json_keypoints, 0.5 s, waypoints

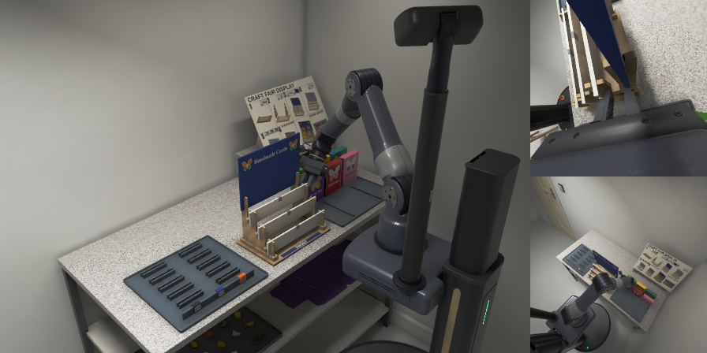R 508 -50 921, 0 59 -81, 100 -2 -1, 20. Base. Camera -543 1163 1821, 64 -62 -46, -70 -71 -2
{"arm": {"points": [507.8, -120.9, 1018.3, 488.0, -49.9, 921.5, 528.1, -50.5, 921.1]}, "base": [0.0, 0.0, 0.000]}

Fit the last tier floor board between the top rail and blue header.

{"arm": {"points": [503.3, -147.6, 1029.9, 485.1, -76.9, 933.0, 520.7, -77.3, 932.6]}, "base": [0.0, -0.7, 0.000]}
